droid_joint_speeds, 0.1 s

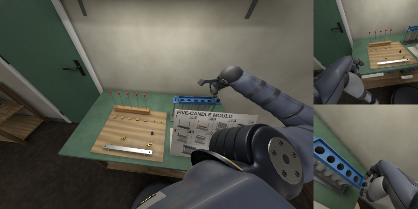R joints 117 119 -108 129 47 -87 42, 304 -579 283, -16 -21 -96, 78 -63 1, 13, tips 15 27 124, 15 67 125, 7 43 74, -10 40 66, -21 39 60. L joints 2 65 21 111 107 -86 1, 400 341 333, -25 -43 -87, -87 50 0, 72, tips 15 12 123, 16 -105 124, 6 -43 74, -10 -40 66, -22 -39 60. Torso joints 759. Base. Head -35 47. Camera 115 -46 690, 56 -39 -73, -57 -82 0

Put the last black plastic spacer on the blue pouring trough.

[0.02, -0.81, -0.43, 0.25, -0.04, -0.58, 1.39, 0.87, 0.000, 0.000, 0.000, 0.000, 0.000, 0.000, 0.000, 0.000, 0.000, 0.000, 0.000, 0.000, 0.000, 0.000, 0.000, 0.00, 0.00, 0.00, 0.00, 0.00, 0.00, 0.00, 0.25, 0.000, 0.000, 0.000, 0.000, 0.000, 0.000, 0.000, 0.000, 0.000, 0.000, 0.000, 0.000, 0.000, 0.000, 0.000, -0.002, 0.000, 0.000, 0.00, 0.00, 0.00]
